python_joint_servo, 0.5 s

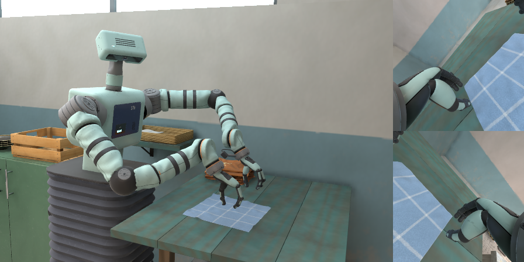R joints 52 22 -38 92 50 -106 86, 571 -76 882, 1 0 -100, 100 -5 1, 31, tips 13 18 105, 18 61 106, 3 61 105. L joints 92 52 -102 95 64 -53 96, 588 149 883, 1 -1 -100, -99 10 -1, 31, tips 12 -18 105, 18 -61 105, 3 -62 105. Torso joints 249. Base. Camera 935 -1215 1324, -39 90 -16, 91 40 3
right.servo_j([0.902, 0.390, -0.663, 1.609, 0.870, -1.849, 1.500])
right.gripper.move(0.031)
right.move_thumb(0.013, 0.018, 0.105)
right.move_index(0.018, 0.061, 0.106)
right.move_middle(0.003, 0.061, 0.105)
left.servo_j([1.611, 0.903, -1.783, 1.651, 1.113, -0.921, 1.670])
left.gripper.move(0.031)
left.move_thumb(0.012, -0.018, 0.105)
left.move_index(0.018, -0.061, 0.105)
left.move_middle(0.003, -0.062, 0.105)
torso.move(0.249)
base.move(0.000, 0.000, 0.000)

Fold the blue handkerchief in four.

right.servo_j([1.015, 0.347, -0.661, 1.286, 0.861, -1.664, 1.360])
left.servo_j([1.596, 0.721, -1.786, 1.285, 1.367, -0.823, 1.367])
